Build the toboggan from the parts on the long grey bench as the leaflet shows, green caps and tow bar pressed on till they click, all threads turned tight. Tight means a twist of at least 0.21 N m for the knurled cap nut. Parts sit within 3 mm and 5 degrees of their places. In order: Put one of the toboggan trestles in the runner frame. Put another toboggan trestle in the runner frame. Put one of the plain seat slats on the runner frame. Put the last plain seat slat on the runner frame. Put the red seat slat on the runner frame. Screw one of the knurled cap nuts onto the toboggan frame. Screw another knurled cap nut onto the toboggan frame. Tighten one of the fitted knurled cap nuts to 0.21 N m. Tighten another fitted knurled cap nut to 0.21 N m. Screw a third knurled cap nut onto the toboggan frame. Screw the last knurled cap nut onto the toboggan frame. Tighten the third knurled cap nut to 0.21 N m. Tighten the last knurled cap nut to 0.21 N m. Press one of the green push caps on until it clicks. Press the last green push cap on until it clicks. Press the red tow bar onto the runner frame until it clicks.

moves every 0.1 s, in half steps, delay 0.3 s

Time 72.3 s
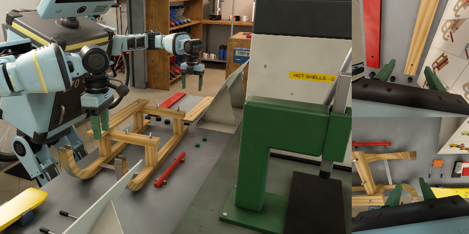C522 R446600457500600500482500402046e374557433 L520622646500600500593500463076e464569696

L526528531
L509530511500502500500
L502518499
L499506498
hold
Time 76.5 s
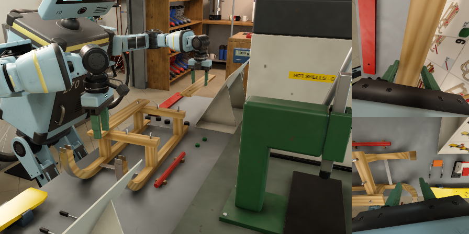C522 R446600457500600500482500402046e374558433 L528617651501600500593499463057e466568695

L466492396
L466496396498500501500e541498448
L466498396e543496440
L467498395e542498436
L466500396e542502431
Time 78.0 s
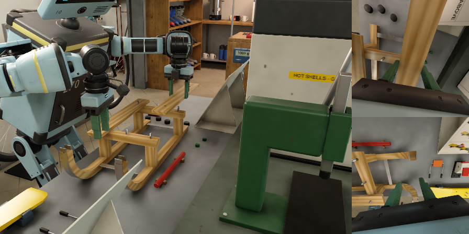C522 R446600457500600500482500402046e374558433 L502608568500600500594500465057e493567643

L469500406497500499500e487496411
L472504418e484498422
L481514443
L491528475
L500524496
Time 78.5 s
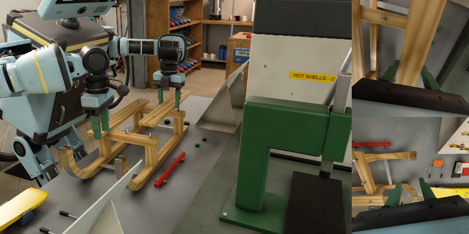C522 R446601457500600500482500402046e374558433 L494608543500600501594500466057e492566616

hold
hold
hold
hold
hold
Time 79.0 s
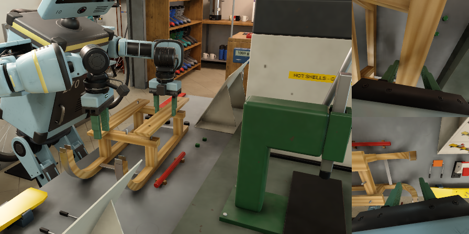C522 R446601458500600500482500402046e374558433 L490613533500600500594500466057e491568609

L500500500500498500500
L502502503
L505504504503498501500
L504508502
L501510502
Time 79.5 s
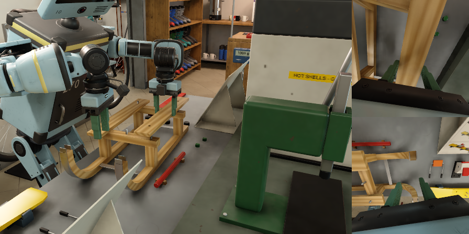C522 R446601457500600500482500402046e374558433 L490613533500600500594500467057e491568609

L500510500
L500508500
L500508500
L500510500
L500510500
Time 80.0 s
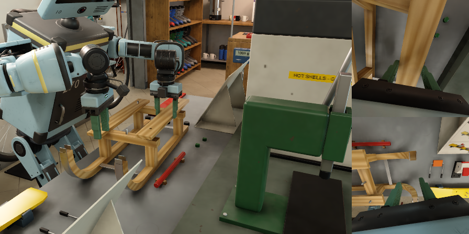C522 R446601457500600500482500402046e374558433 L491615534500600501595500468057e491569609

L500510500
L500510500
L499510503
L499510503
L500508500
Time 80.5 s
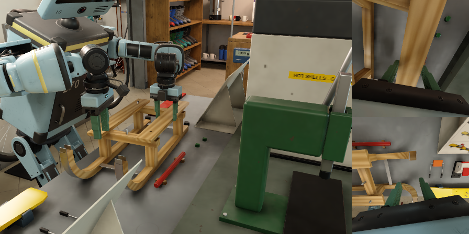C522 R446601457500600500482500402046e374558433 L491619534500600501595500468057e491571609

L500508500
L500508500
L500506500
hold
hold
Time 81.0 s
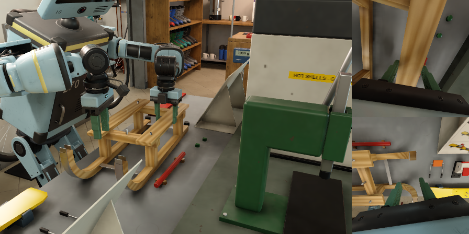C522 R446601457500600500482500402046e374558433 L491621534500600501595500468057e491572610

L500498500
hold
hold
hold
L500500500500500500519
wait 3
L500494500
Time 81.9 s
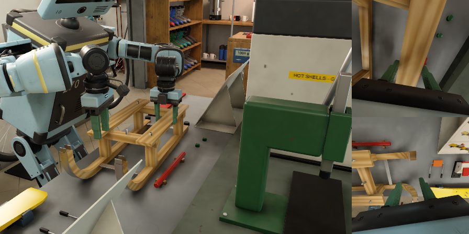C522 R446601457500600500482500402046e374558433 L491622534500600501595500468059e491573610

L500476500
L500454507
L498436530
L498440558
L498470587
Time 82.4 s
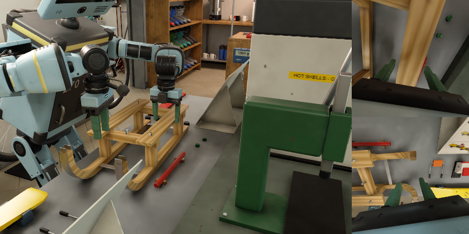C522 R446601457500600500482500402046e374558433 L491619534500600501595500468076e491572610

L499498604e513502603
L498512610e507506609
L498514610500502500500
L496516611
L498512610
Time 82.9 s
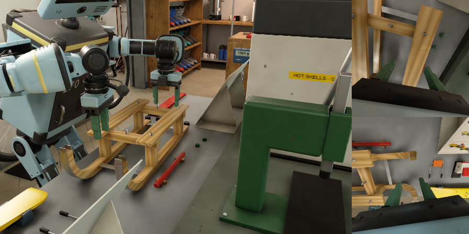C522 R446601457500600500482500402046e374558433 L491609551500600500595500468076e494568626

L498514610501502502500
L497514608
L497514608e457498608
L497514608
L498512610
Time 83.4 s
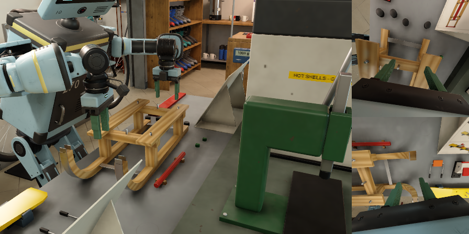C522 R446601457500600500482500402046e374558433 L490612578501600500594499467076e490571656

L498514610500502500500
L497514608
L497514608
L498512610
L498512610
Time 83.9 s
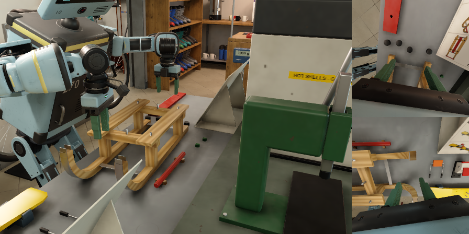C522 R446601457500600500482500402046e374558433 L489616611500600500594499466076e475571686

L499512607501502502500
L499514607
L498514610
L497514608e408480534
L497512608502502499500e416486524
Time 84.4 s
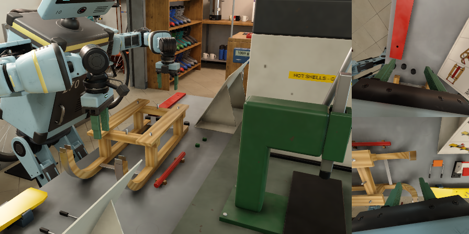C522 R446601457500600500482500402046e374558433 L488620640500600500593500464076e449566706

L498514603
L497518589
L500520564
L500528533
L499528510
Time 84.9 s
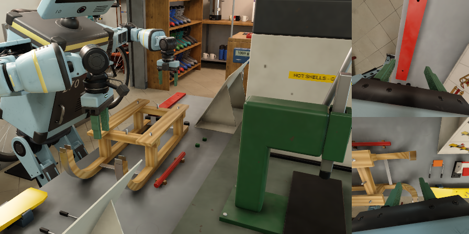C522 R446601457500600500482500402046e374558433 L487623667500600500593500463076e426561714

L500516500
hold
hold
hold
hold
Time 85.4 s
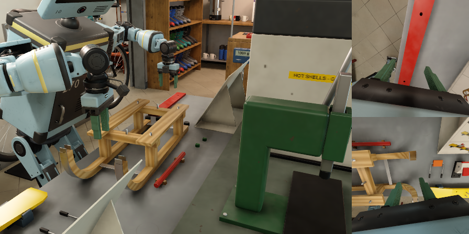C522 R446601457500600500482500402046e374558433 L487630678500600500593500463076e422559715

L502520499
L503544501
L503566501499500498500
L501576502e521510496
L501574502e519518497
L503560501e519514497
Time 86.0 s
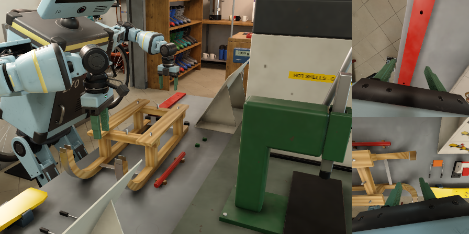C522 R446601457500600500482500402046e374558433 L487634678500600501593500463076e423559714

L500546500
L500536500
L498522501
hold
hold
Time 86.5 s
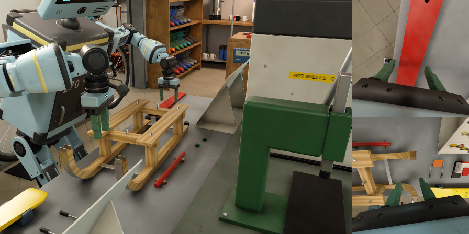C522 R446600457500600500482500402046e374558433 L488651678501600500593499463076e429562713

hold
hold
L500500500498500501460
L500500500498500501460
L500500500500500500460
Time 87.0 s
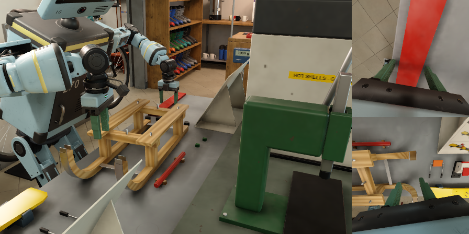C522 R446601457500600500482500402046e374558433 L488654678501600500593499463076e430563713

L500500500500500500460
L500500500500500500490
L500500500500500500490
L500488500500500500490
L500468500
L501440497
L501412497
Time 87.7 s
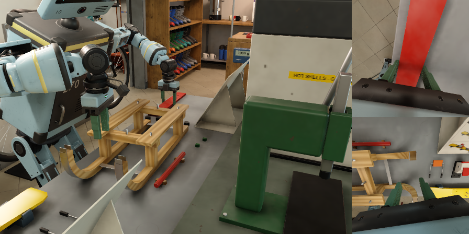C522 R446601457500600500482500402046e374558433 L488654678500600499593499463057e430563713

L499396494
L498390485e476498503
L496394467
L494404449
L491418430
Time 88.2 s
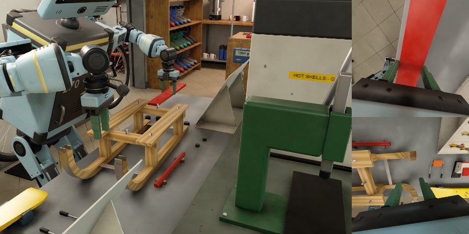C522 R446601457500600500482500402046e374558433 L488636678501600499593499463057e424560714

L487434411
L485454401
L485472394
L485486389
L484494387498498501500
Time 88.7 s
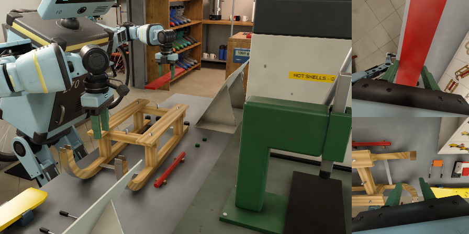C522 R446601457500600500482500402046e374558433 L485612662501600500593499464057e428561714

L484496387
L483496386e610516431
L484496387501500502500
L485496389
L484498387
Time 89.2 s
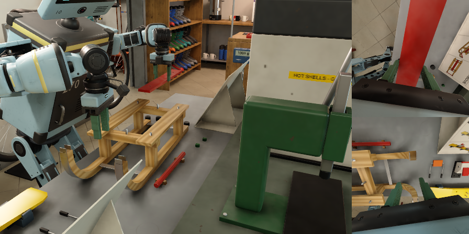C522 R446601457500600500482500402046e374558433 L481608633501600500594499465057e454566704

L484496387
L482496389e572500389
L482496389498498501500
L483496390
L483496390e536494381
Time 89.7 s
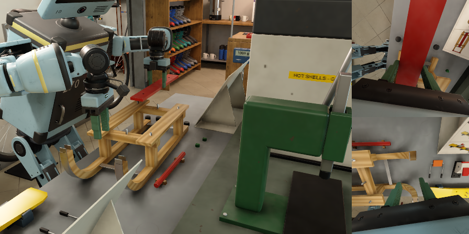C522 R446601457500600500482500402046e374558433 L477607602500600500594500465057e481570677

L483496390499500498500e525472383
L483498390e516468386
L484498387e507480387
L485496389
L487500400498498501500
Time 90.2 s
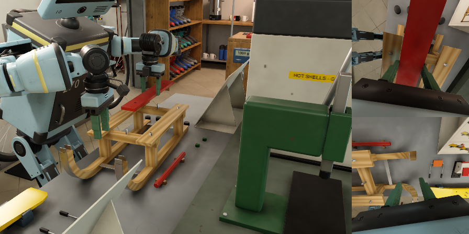C522 R446601457500600500482500402046e374558433 L472607572500600500594500466057e493567644

L487510416
L492520442
L497530473
L501526494
L501512502
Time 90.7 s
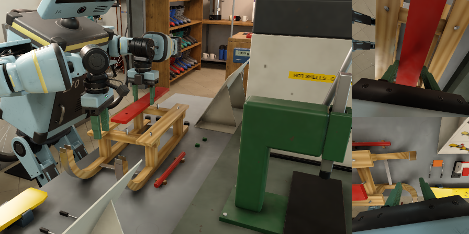C522 R446601457500600500482500402046e374558433 L469607546499600500594501467057e492564616

hold
hold
hold
hold
L501500502
L503504501499500498500
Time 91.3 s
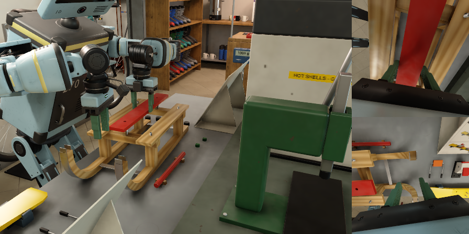C522 R446601457500600500482500402046e374558433 L468612541500600500594500467057e492567613

L504506502
L504508502499500498500
L501510502
L500512500
L500510500
L500510500
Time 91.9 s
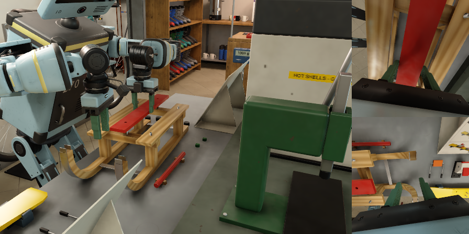C522 R446601457500600500482500402046e374558433 L469614541501600499594499467057e492568614

L500508500
L500508500
L500510500
L500512500
L500510500
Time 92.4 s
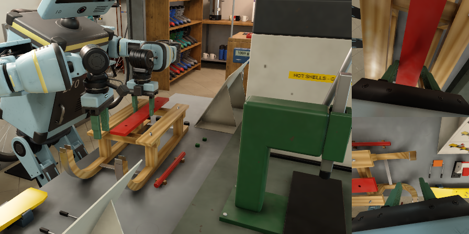C522 R446601457500600500482500402046e374558433 L469617541501600499594499467057e492570614

L500510500
L500510500
L500510500
L500508500
L500504500
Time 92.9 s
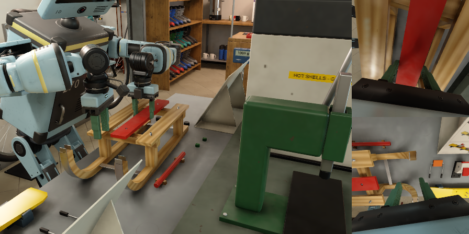C522 R446601457500600500482500402046e374558433 L469620541501600499594499467057e492571614

hold
L500500500
hold
L500502500500500500515
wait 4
L500500500
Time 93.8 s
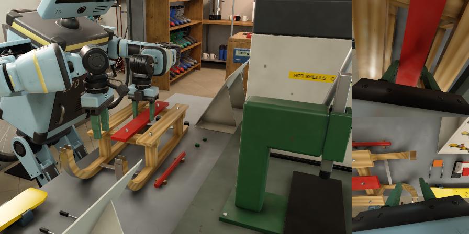C522 R446601457500600500482500402046e374558433 L469622541500600499594499467057e492572614

L500496500
L501478502e502480503
L504462507500496500500
L515464524500484500500
L528478541500472500500
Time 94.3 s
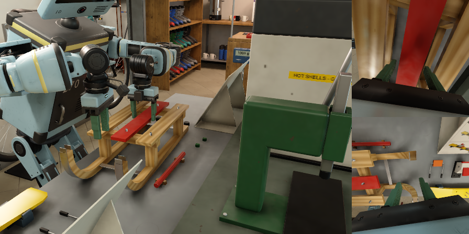C522 R446601457500600500482500402046e374558433 L469622541501600499594499467072e492572614

L535486551500464500500
L536490553500462500500
L538490554501462502500
L538490554501462502500
L536490553500462500500
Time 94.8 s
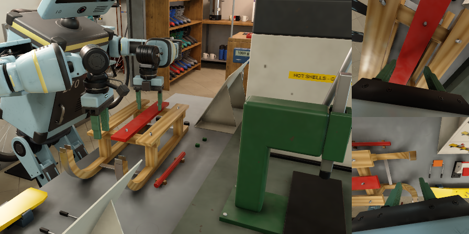C522 R446601457500600500482500402046e374558433 L475614551501600499599499489072e493568623

L536492553500462500500
L538492554500464500500e495490560
L537492552501464502500
L536490553501462502500
L536490553500462500500
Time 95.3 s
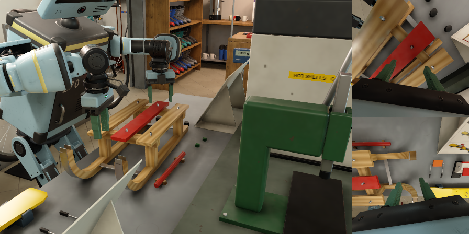C522 R446601457500600500482500402046e374558433 L485611565501600499597500524072e494568639

L538490554500462500500
L538492554500462500500
L538496554502464499500
L537502555502464499500
L536508553500462500500
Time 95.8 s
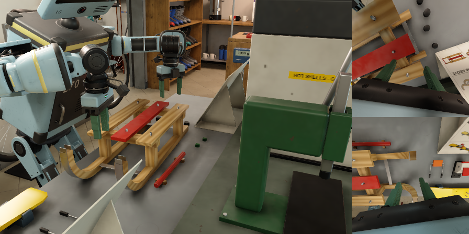C522 R446601457500600500482500402046e374558433 L495609580500600499582500557072e491566654

L538516554501462502500e481500545
L538532554501462502500
L537548552500462500500
L531572546500468500500
L526586538500474500500
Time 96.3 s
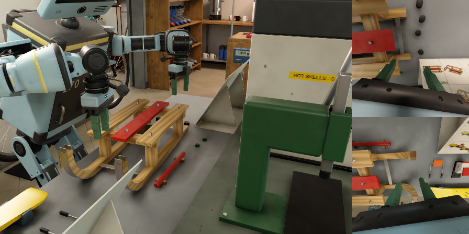C522 R446600457500600500482500402046e374558433 L505611594500600500558500582072e486567667

L518590524500484500500
L507580512499492498500
L502562503
L500542500500498500500e501508497
L500520500
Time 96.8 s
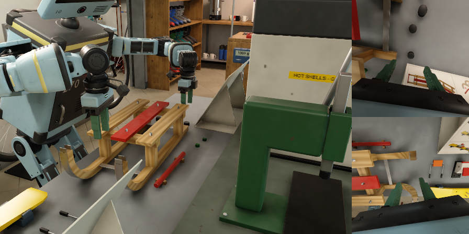C522 R446601457500600500482500402046e374558433 L512632604500600500537500593072e482574674

L500506500
hold
hold
hold
L499518498502500499478
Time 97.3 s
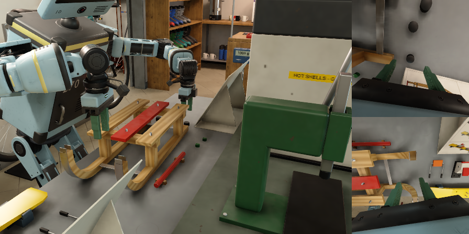C522 R446601457500600500482500402046e374558433 L512640605500600500535500594072e482577674

L499540498
L500554500500502500500
L503552501
L500546500
L500536500
L500520500
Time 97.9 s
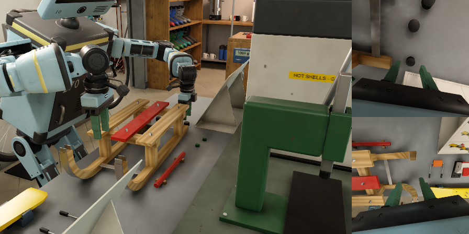C522 R446601457500600500482500402046e374558433 L512647604500600500536500593050e482580673

hold
L500500500
hold
hold
L500500500500500500460
L500500500500500500460
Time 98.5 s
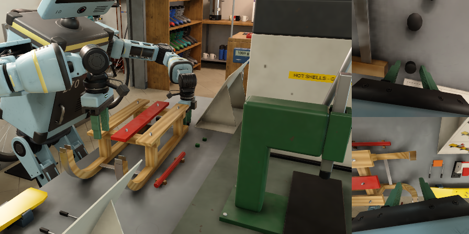C522 R446601457500600500482500402046e374558433 L512654604500600500536500593050e482583672

L500500500500500500460
L500500500500500500468
hold
hold
L500490500
L500470500
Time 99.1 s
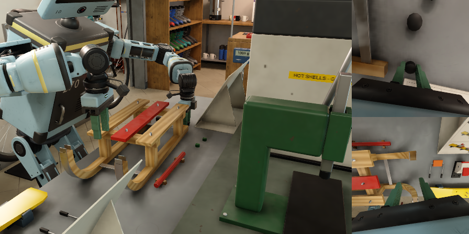C522 R446601457500600500482500402046e374558433 L512654604500600500536500593027e481583673

L500442500
L499416498
L497400492500498500500e505458504
L494394487501494502500e510456496
L486396474501490502500e514460484
L478404457500486500500
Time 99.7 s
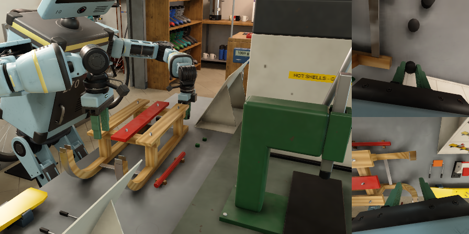C522 R446601457500600500482500402046e374558433 L512643604501600500536500593027e481579674

L472416440500480500500
L462436425501474502500
L457452413501470502500
L455470406500466500500e529482418
L454484404500464500500e525486411
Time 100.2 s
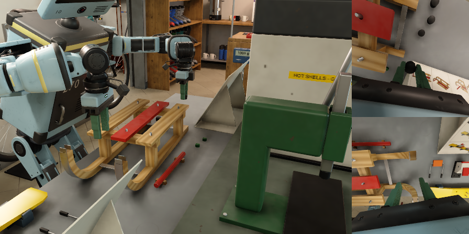C522 R446600457500600500482500402046e374558433 L507616595501600500525500597027e486569668

L451492403500464500500e520492407
L450498402498466501500e514496406
L452500400498466501500e509496405
L452498400499464498500
L453498402499464498500
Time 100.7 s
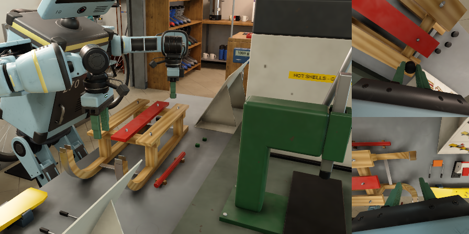C522 R446600457500600500482500402046e374558433 L495608570500600501494499600027e493565645

L455498410500468500500
L460498421498472501500
L468498438497478499500
L478498454499484498500
L487500472500490500500
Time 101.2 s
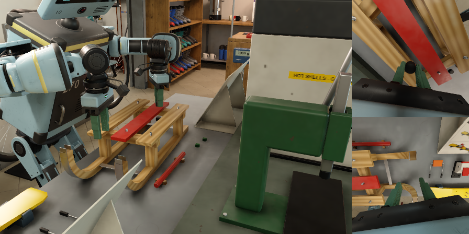C522 R446601457500600500482500402046e374558433 L482608544500600501463499593027e493564618

hold
L499500498
hold
hold
B498498500
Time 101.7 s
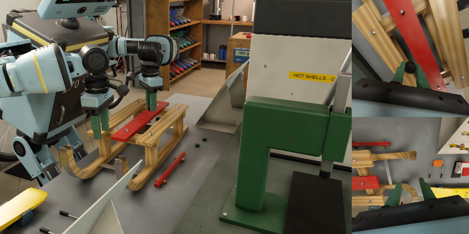C522 R446601457500600500482500402046e374558433 L477608533500600500451500587027e490564607

B493493500
B486486500
B478479500
B472473500
B468469501
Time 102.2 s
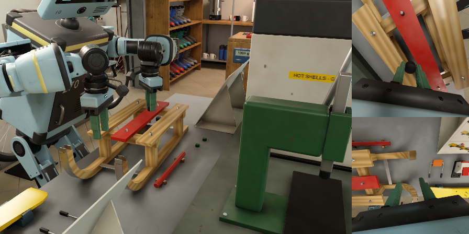C522 R446601457500600500482500402046e373558433 L476608532500600500451500587027e489564607

B466467501
B466467501
B468469500
B472473500
B477478500
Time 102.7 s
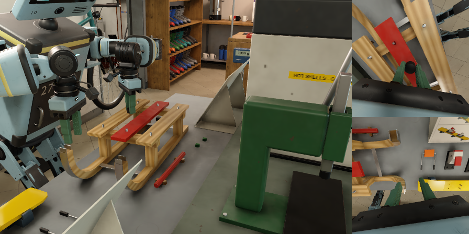C522 R426601449500600500482500402046e354558425 L456608525500600500451500587027e469564599

L504502502 B483484500
B491491500
hold
hold
hold
